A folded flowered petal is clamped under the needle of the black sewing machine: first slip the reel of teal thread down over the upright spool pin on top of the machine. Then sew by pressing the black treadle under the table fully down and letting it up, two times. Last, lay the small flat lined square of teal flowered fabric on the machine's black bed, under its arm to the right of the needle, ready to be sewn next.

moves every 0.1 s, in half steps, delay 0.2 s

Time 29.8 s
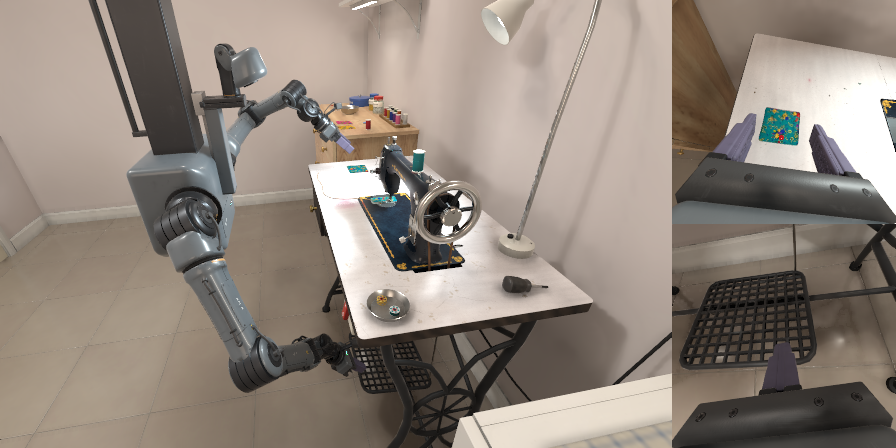C530 R519758439564574518527500404000e452656373 L511596573571570509512500401075e407567610

R511530499
R501530499
R496532499
R494534500
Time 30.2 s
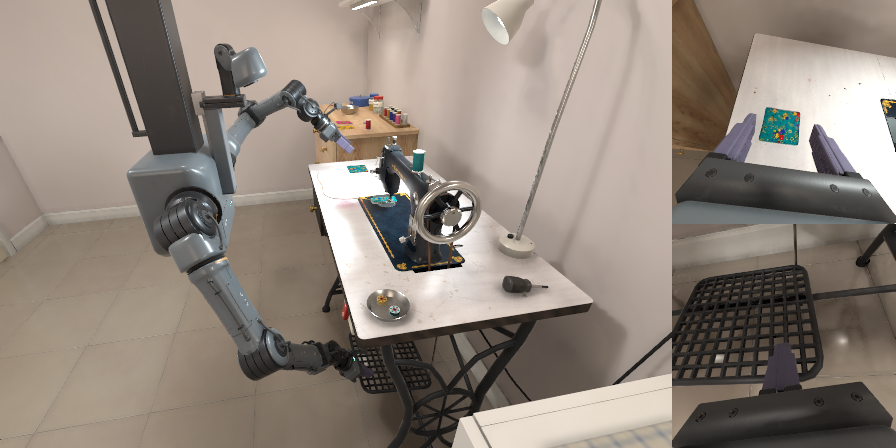C530 R523766439564574518527500404000e453659380 L511596573571570509512500401075e407567610

R493542499
R494542500
R497538500
R500532500
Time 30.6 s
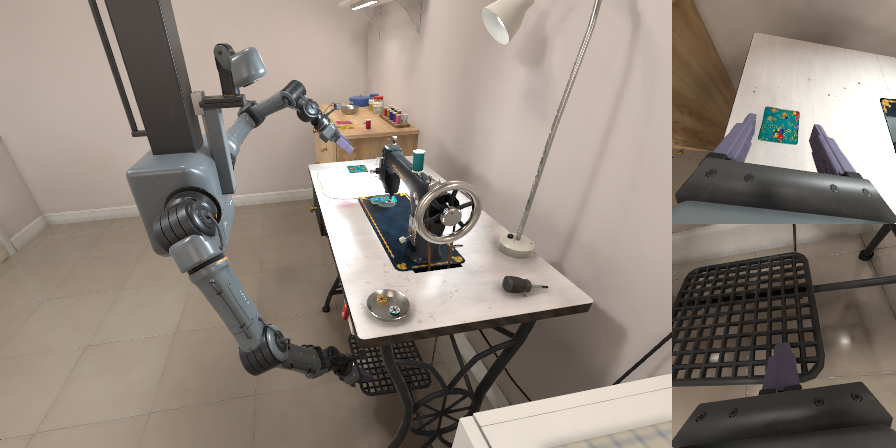C530 R522772439565574519527501404000e451662386 L510596572571570509512500401075e407567610

R500528500
R501524501
R501522501
R500504503500500500510
